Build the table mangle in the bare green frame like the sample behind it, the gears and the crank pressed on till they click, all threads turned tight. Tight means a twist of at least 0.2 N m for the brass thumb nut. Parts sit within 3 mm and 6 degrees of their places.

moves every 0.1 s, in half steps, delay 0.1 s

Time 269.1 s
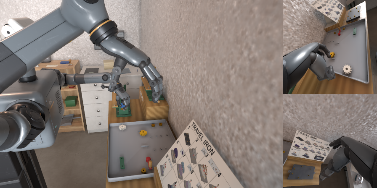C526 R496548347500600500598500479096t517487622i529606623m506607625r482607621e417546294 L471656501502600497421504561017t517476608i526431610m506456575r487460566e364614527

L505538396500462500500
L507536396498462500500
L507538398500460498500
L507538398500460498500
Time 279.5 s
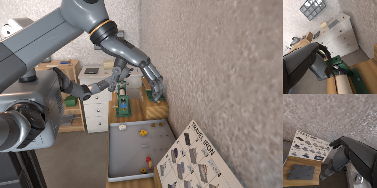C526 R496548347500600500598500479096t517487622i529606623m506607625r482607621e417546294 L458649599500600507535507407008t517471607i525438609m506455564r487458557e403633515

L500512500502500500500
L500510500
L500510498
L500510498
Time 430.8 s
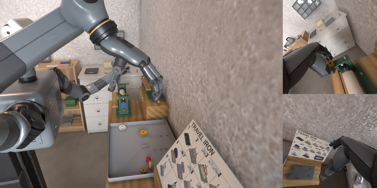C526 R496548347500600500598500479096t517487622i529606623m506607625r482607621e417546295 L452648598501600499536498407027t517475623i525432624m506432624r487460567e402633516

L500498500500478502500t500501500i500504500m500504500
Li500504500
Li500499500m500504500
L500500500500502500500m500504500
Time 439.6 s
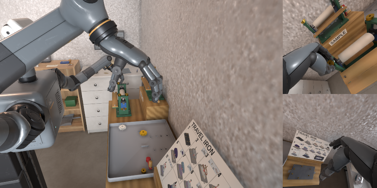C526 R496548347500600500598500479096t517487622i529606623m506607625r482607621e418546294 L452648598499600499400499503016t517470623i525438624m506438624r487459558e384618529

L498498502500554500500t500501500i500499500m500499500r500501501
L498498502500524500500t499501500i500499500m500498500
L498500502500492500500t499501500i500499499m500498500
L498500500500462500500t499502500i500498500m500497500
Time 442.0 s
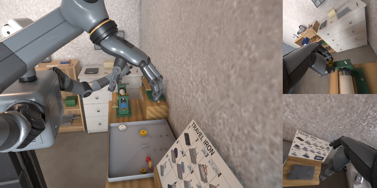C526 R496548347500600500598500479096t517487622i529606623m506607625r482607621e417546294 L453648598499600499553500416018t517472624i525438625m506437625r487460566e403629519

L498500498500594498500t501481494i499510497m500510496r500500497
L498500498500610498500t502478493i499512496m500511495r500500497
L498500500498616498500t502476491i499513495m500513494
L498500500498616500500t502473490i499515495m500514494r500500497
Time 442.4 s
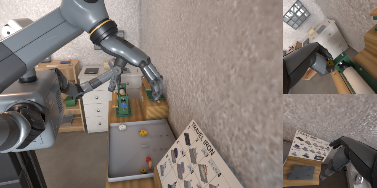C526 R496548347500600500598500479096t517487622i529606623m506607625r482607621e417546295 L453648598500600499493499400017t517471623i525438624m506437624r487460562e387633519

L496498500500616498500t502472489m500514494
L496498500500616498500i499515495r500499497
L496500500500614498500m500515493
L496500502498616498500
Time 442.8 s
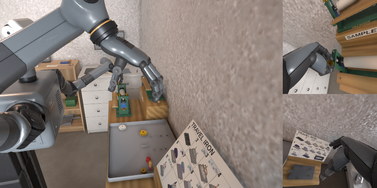C526 R496548347500600500598500479096t517487622i529606623m506607625r482607621e417546295 L452648598499600499420498441016t517470623i525439624m506437624r487459559e377628522

L498500502498616500500r500499499
L498500502498606498500t501484495i499508497m500509496
L498500504498586498500t500498500i500501500m500501500r500500501
L498498502500558500500t500501500i500499500m500499500r500501501
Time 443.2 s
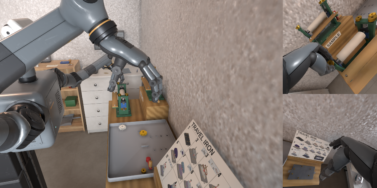C526 R496548347500600500598500479096t517487622i529606623m506607625r482607621e417546295 L452648598499600499402500519016t517470623i525439624m506437624r487458557e387613531

L498498502500526500500t500501500i500499500m500498500
L498500502500496500500t499501500i500498500m500498500
L500500500500466500500t499502500i500498500m500497500
L500500500500434502500t499505500i501494500m500495500r500500503
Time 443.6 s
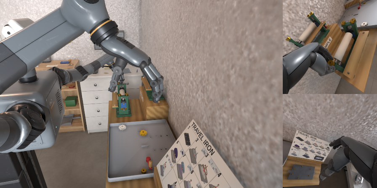C526 R496548347500600500598500479096t517487622i529606623m506607625r482607621e417546295 L452648598500600499409500542021t518473624i525436625m506435625r487459558e395606532

L498500500500406500500m500496500r500501505e413580470
L498500498500392500500t500502500r500501506
L500500498500386500500r500500505
L504500500500384500500
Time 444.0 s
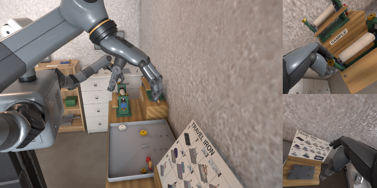C526 R496548347500600500598500479096t517487622i529606623m506607625r482607621e418546294 L452648598499600499402499480030t517477624i526430625m506431625r487460563e378621527

L504500500502384498500r500500502e503544474
L504500500502384500500i500501500
L504500500500384500500
L504500500500384502500
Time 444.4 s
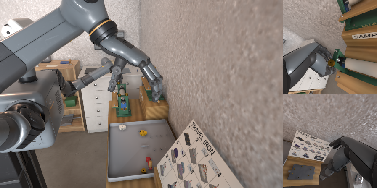C526 R496548347500600500598500479096t517487622i529606623m506607625r482607621e418546295 L452648598500600498451499413030t517477624i526430625m506431625r487460566e377630521

L504500500500384502500
L504500500502394502500t500494500i499505500m500505500
L502500500502412504500
L500500500500440504500i499506500m500505500
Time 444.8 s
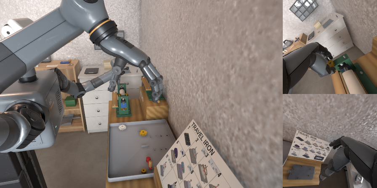C526 R496548347500600500598500479096t517487622i529606623m506607625r482607621e417546294 L452648598501600499531499405028t517476624i525432625m506431625r487460566e394630520

L500498500498472502500t500501500i499506500m500505500
Lt500501500i499506500m500501500
Lt501494499i500503499m500503499
L500500498500500500500t502481495i500507497m500507497r500500498
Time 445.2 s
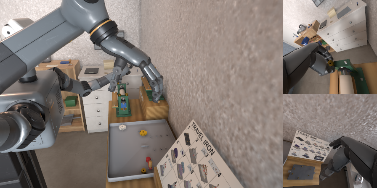C526 R496548347500600500598500479096t517487622i529606623m506607625r482607621e417546294 L453648598500600499556499417021t517474624i525438625m506436625r487460566e403628520

Lt503473491i499510496m500511495r500500497
Lt502478493i499509497m500509496
L498498500500512500500t502479493i499510497r500500497
L498500500500538500500i499511496m500510496r500500497
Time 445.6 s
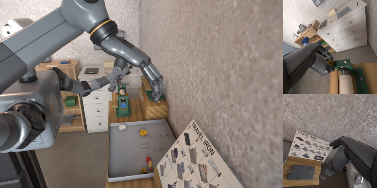C526 R496548347500600500598500479096t517487622i529606623m506607625r482607621e417546294 L453648598500600499556499417016t517470623i525438625m506437624r487460564e403628520

L498500500500568500500t502478492e430516503
L498500500500594500500t503476491i499512495m500511495r500500497
L498500500500610500500t503473489i499513495m500512494
L498500500498614498500t503471488i499515495m500513494r500499497
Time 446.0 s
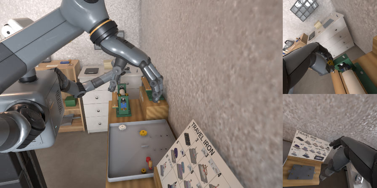C526 R496548347500600500598500479096t517487622i529606623m506607625r482607621e418546294 L453648598499600499513499401016t517470623i525438624m506437624r487460561e390631520

L498498500498616498500
L498500500500616498500r500499498
L498500500500616498500r500499499
L496500502500616500500
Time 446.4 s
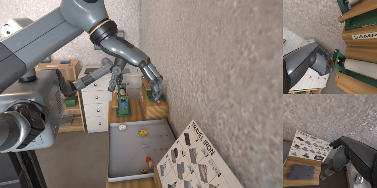C526 R496548347500600500598500479096t517487622i529606623m506607625r482607621e418546294 L452648598499600499435499424016t517469623i525438625m506437624r487459558e376629522

L498500502500616500500
L498500502498616500500i499516494r500499499
L500500502498606498500t501484495i499509497m500508497
L500500502498586498500t500498500i500501500m500501500r500501500
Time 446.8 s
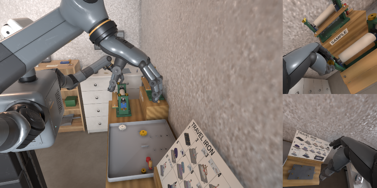C526 R496548347500600500598500479096t517487622i529606623m506607625r482607621e418546294 L452648598499600499400499500016t517469623i525438625m506437624r487458557e381616529

L500498502500558500500t500501500i500499500m500499500r500501501
L498498502500528500500t500501500i500498500m500498500
L498498500500498500500t500501500i500498500m500498500
L500500500500466500500t500501500i500498500m500497500
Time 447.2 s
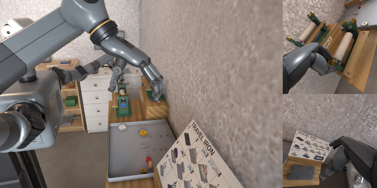C526 R496548347500600500598500479096t517487622i529606623m506607625r482607621e418546294 L452648598500600499410500544020t517472624i525436625m506436625r487459557e396604533

L498500500500434500500t500504500i501494500m500495500r500501503
L498500498500408500500t500505500m500496500r500501505e409578472
L500498498500392500500t500503500r500501506
L502500498500384500500r500500506
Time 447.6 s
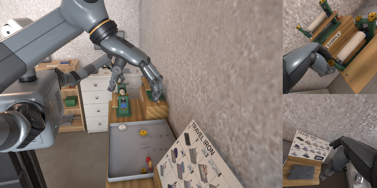C526 R496548347500600500598500479096t517487622i529606623m506607625r482607621e418546294 L452648598499600499400499501028t517475624i526431625m506431625r487459560e381616530

L504500498500384500500i500500499
L504500500500384500500i500501500r500500503
L504500500502386500500
L504500500502384500500
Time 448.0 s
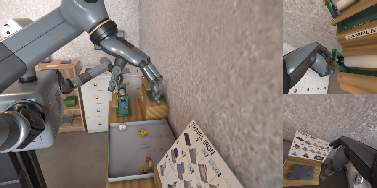C526 R496548347500600500598500479096t517487622i529606623m506607625r482607621e418546294 L452647598499600498434498425030t517477624i526430624m506431625r487460566e373626523

L504502500502384500500
L504502502500384502500
L502500502500394502500t500495500i499506500m500505500
L502498500500412502500
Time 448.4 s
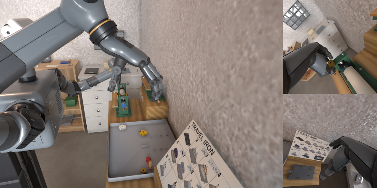C526 R496548347500600500598500479096t517487622i529606623m506607625r482607621e418546294 L452648598501600499513499401030t517477624i526430625m506430625r487460567e387629522

L500500498500438504500t500495500i499506500m500505500
L500498498500470504500t500501500i499506500m500505500
Lt500501500i500504500m500505500
Lt500495499i500504499m500502499
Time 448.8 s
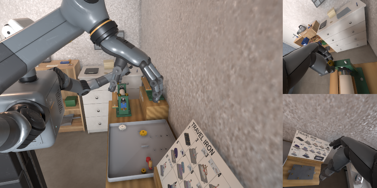C526 R496548347500600500598500479096t517487622i529606623m506607625r482607621e418546294 L453648598500600499556500417021t517473624i525436625m506436625r487460567e400626522

Lt501483496i499509497m500506497r500500498
L500500498500512500500t503470489i499515494m500511494r500500497
L500500498500538500500t506459480i498522490m500518490
L498500498498568500500t505466485i498519492m500515492r500500497
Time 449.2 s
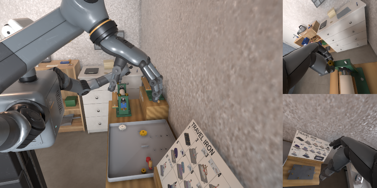C526 R496548347500600500598500479096t517487622i529606623m506607625r482607621e418546294 L453648598499600499553500415017t516471623i525438625m506438624r487460565e400627522

L498500500498594498500t504472489i499516494m500512494r500500497
L498498500498610498500t504471488i499517493m500513494
L498498500500616500500t504467485i498519492m500515493r500500497e412494504
L498500500500614500500t504463482i498521491m500517492
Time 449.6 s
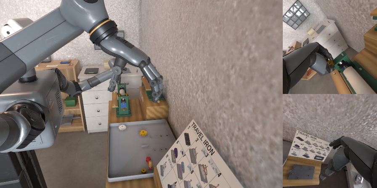C526 R496548347500600500598500479096t517487622i529606623m506607625r482607621e418546294 L452648598500600498492498400015t518470623i525438625m506439624r487460561e383630521

L498500500500614498500t504461481i498522491r500499497
L498500500498616498500m500517491
L498500500498616500500r500499498
L498500500498616500500
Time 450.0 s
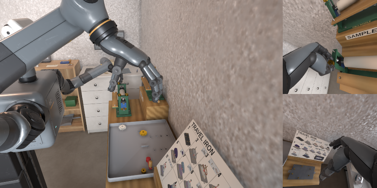C526 R496548347500600500598500479096t517487622i529606623m506607625r482607621e417546295 L452648598499600499420499440015t518469623i525437625m506439624r487459558e373624524

L498500502498616498500
L498498502498606498500t501478492i499513496m500510496
L500500500500586500500t500498500i500501500m500501500
L500498500500558500500t500501500i500499500m500499500
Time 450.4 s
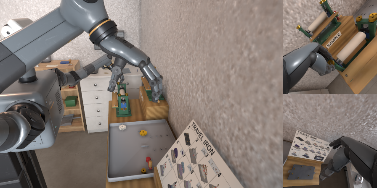C526 R496548347500600500598500479096t517487622i529606623m506607625r482607621e417546295 L452648598500600499402500519015t518469623i525437625m506439624r487458557e385611531

L498498500500528500500t500501500i500499500m500498500
L498500500500496500500t500501499i500498499m500498499
L498500500500464502500t500502500i500498500m500498500
L498500500500436500500t499505499i501494499m500493500r500501503
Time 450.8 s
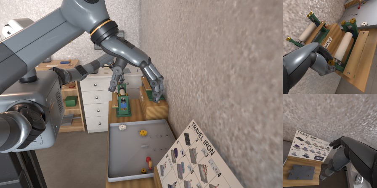C526 R496548347500600500598500479096t517487622i529606623m506607625r482607621e417546295 L452648598500600499409500541020t518472624i525435625m506437624r487458557e394605533

L498498498500408500500t499505500r500501505e405570474
L500500498500390500500t499503500i500495500m500496501r500502506
L502498498500386500500t499500501i500499501r500500506
L504498498500386498500
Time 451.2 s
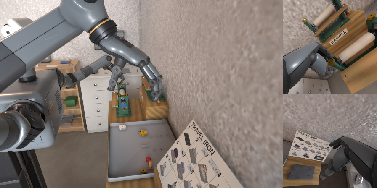C526 R496548347500600499598500479096t517487622i529606623m506607625r482607621e418546294 L452648598499600499402498480031t517477623i526429624m506430624r487460562e375618528

L504500498502384498500i500502500r500499503
L504502500502384500500
L504500500500384500500r500500501
L504500502500384500500
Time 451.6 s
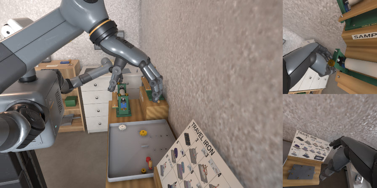C526 R496548347500600500598500479096t517487622i529606623m506607625r482607621e418546294 L452647598500600499451499413030t517476624i526430625m506430625r487459566e372625523

L504500502500384502500
L504500500500394504500t500494500i500505500m500506500
L502498500500412504500
L500500498500440502500t500494500i500505500m500506500
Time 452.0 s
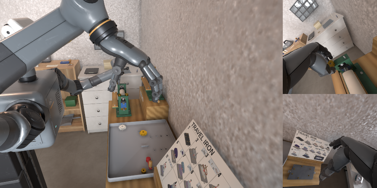C526 R496548347500600500598500479096t517487622i529606623m506607625r482607621e418546294 L452648599501600499531499405028t517475624i526431625m506432625r487459567e390627523

L500498498500470502500t500499500i500505500m500506500
Li500505500m500501499
Lt502484496i499507498m500507497r500500499
L500500500t504468487i499513495m500513493r500500497
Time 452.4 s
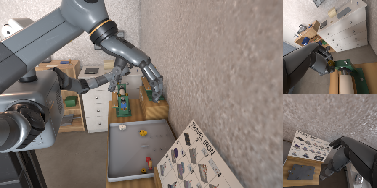C526 R496548347500600500598500479096t517487622i529606623m506607625r482607621e418546294 L453647598500600499556500417020t516473624i525436625m506437625r487459567e399625523

L500500500500512500500t505462484i499515494m500515493
L500500500500538500500t505466485r500500497
L498500500500568500500t506464483i499518493m500516492r500500497
L498500502498592498500t506462482i498519493m500517492
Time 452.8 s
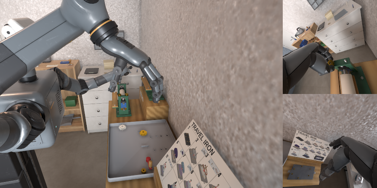C526 R496548347500600500598500479096t517487622i529606623m506607625r482607621e418546294 L453648598499600499546500411016t516469623i525437625m506438624r487459564e395626523

L498500502498602498500t506460480i498520492m500518491r500500497e408502502
L498500500500596500500t506459479i498521491r500500497
L500498500500582500500
L500498502500566500500t506460479r500499497
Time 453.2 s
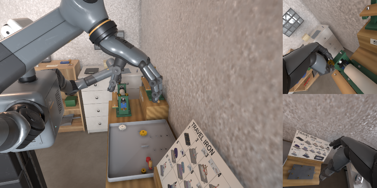C526 R496548347500600500598500479096t517487622i529606623m506607625r482607621e418546294 L452648598499600499479499402015t516469623i525436625m506439624r487459560e378627523

L500498502500556498500
L500498500500552498500
L500498502500552500500r500499499
L500498502500552500500
